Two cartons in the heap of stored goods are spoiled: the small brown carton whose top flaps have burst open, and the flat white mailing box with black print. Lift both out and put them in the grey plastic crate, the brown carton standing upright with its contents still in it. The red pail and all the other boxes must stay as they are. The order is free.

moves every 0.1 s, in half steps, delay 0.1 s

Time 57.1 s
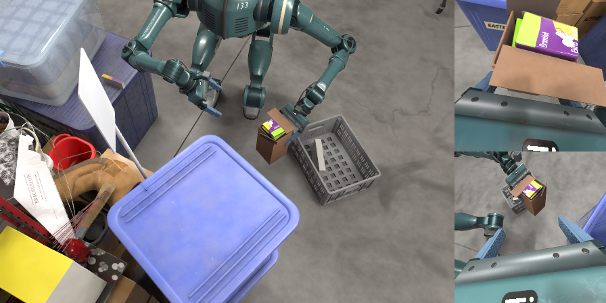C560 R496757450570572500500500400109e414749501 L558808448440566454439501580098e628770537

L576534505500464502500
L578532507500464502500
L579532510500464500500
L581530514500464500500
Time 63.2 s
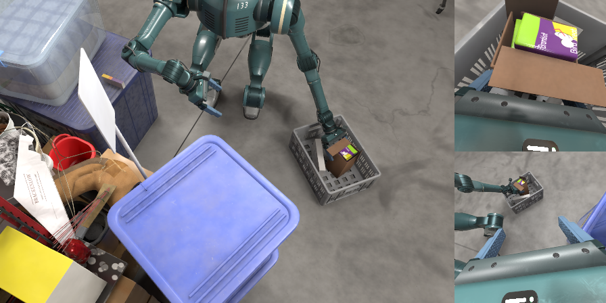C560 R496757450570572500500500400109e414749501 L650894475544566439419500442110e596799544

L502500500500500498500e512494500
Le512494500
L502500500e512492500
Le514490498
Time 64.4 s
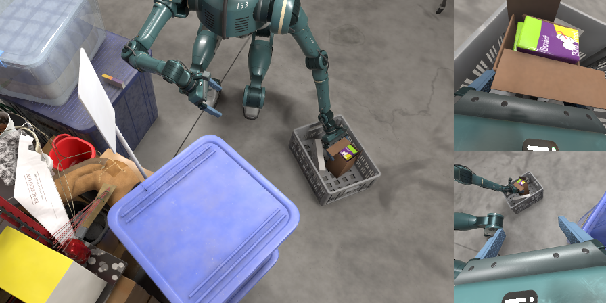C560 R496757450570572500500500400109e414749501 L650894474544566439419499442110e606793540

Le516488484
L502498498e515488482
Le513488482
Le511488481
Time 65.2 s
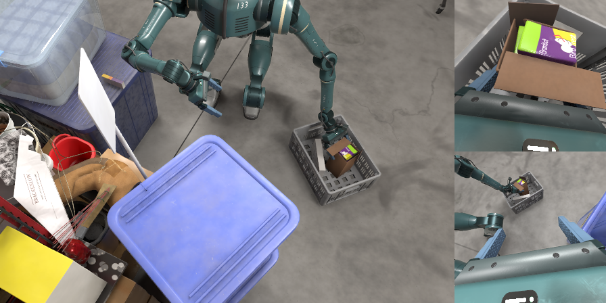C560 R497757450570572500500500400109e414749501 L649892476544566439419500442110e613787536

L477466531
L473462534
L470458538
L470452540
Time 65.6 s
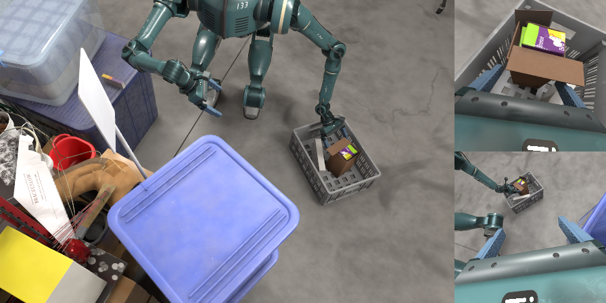C560 R496757450570572500500500400109e414749501 L644885483544566439419500442110e622778543

L477438531502504500500
L486422516504510503500
L492412503504514503500
L496412497506514503500
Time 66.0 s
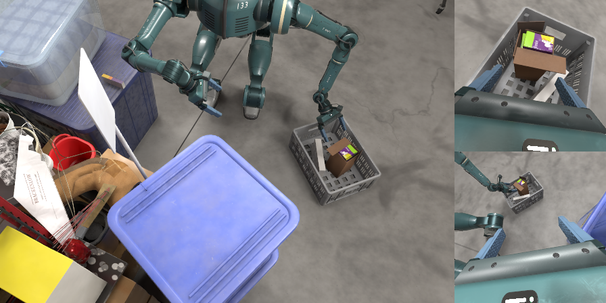C560 R497757450570572500500500400109e414749501 L639871490541567439417500444110e631763545

L497424495506512503500
L497444493502510502500
L499466496500506500500
L500486498
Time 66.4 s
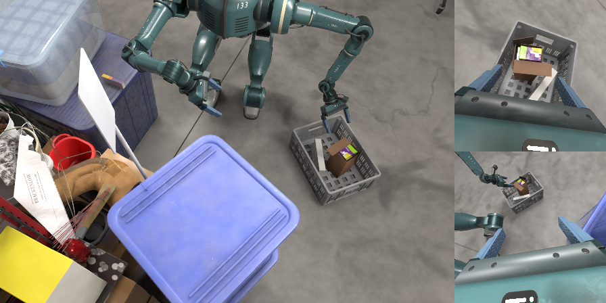C560 R496757450570572500500500400109e414749501 L638855490534570438412501452110e638743534

hold
hold
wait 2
L502502498
hold
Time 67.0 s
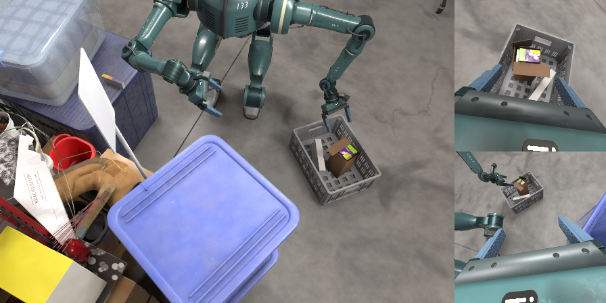C560 R496757450570572500500500400109e414749501 L638853490534570437412501453110e638742532

hold
hold
hold
hold
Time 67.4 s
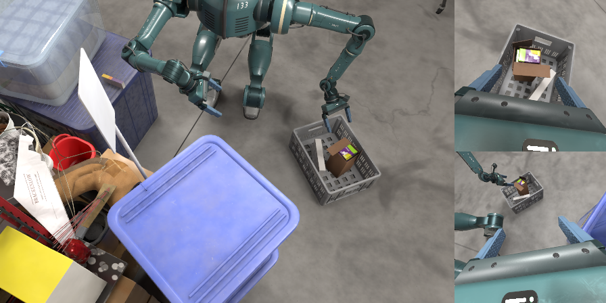C560 R496757450570572500500500400109e414749501 L638853489534570437412501453110e638742532

hold
hold
hold
hold
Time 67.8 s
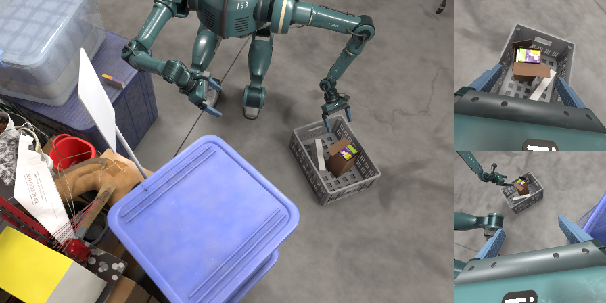C560 R496757450570572500500500400109e414749501 L638853489534570437412501453110e638742532

done
